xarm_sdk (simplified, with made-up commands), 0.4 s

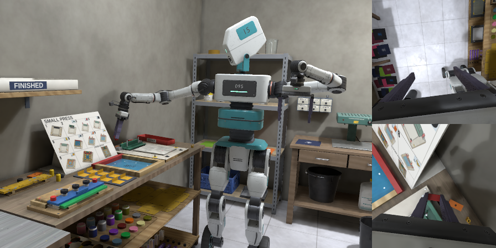R 351 -730 885, 18 -17 -97, -70 -72 0, 37. L 380 330 1079, 0 0 -100, 0 -100 0, 128. Base. Camera 1981 373 1275, -92 -35 -15, -36 93 3
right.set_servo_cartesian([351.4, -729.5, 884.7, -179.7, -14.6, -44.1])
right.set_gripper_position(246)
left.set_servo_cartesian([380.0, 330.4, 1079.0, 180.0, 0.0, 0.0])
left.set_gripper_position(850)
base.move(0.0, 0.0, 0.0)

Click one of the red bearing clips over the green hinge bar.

right.set_servo_cartesian([360.4, -708.3, 883.6, -178.8, -19.2, -12.3])
right.set_gripper_position(180)
base.move(0.1, 0.0, 0.0)
